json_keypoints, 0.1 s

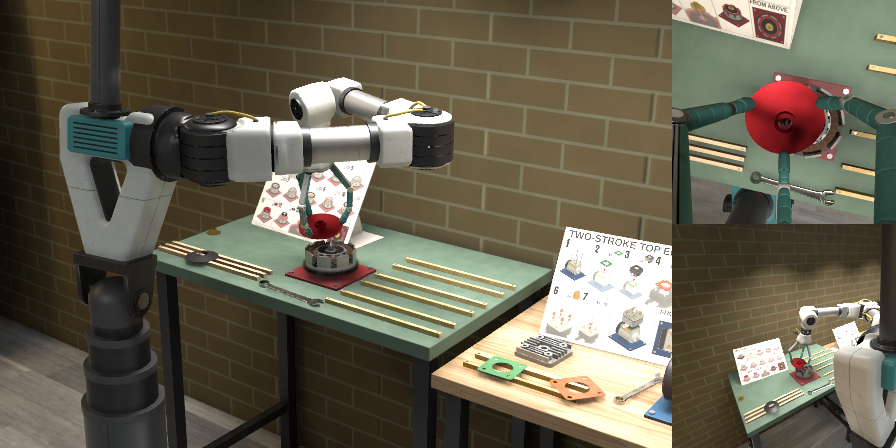R 504 -168 118, 23 7 -97, -46 -87 -18, 82, tips 0 -45 199, 42 25 199, -42 25 199. Camera -1307 -1212 827, 83 46 -32, 48 -88 -1
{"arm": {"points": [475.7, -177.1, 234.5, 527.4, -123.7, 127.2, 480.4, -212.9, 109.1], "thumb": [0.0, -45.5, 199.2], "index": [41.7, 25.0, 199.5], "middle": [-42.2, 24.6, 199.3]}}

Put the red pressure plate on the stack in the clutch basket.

{"arm": {"points": [492.9, -197.7, 224.0, 517.8, -159.3, 104.7, 473.9, -235.0, 103.3], "thumb": [0.0, -35.4, 198.2], "index": [26.7, 15.8, 197.4], "middle": [-28.3, 16.4, 197.3]}}
